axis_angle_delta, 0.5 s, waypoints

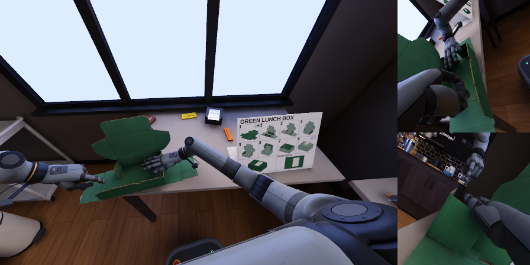R 493 80 791, -14 50 -85, 8 86 50, 28, tips 58 103 74, 33 142 96, 6 153 101, -22 144 97. L 437 363 912, -1 7 -100, -31 95 7, 0, tips 35 -77 94, 30 -110 121, 6 -40 65, -13 -37 60. Base. Head -14 46. Camera 122 -20 1430, 68 -17 -71, -25 -97 0

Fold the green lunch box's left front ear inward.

right position: 0.1 -0.2 -1.7; rotation: -0.24 0.96 -0.13 0.8; gripper: 2.8; thumb: -0.2 0.0 0.1; index: 0.0 0.0 0.0; middle: 0.0 0.0 0.0; ring: 0.0 -0.1 0.1
left position: -3.9 3.8 -5.5; rotation: 0.92 0.33 -0.22 4.8; thumb: 0.0 0.0 0.0; index: 0.0 0.0 0.0; middle: 0.0 0.0 0.0; ring: -0.1 0.0 0.0
base: 0.0 0.0 0.0
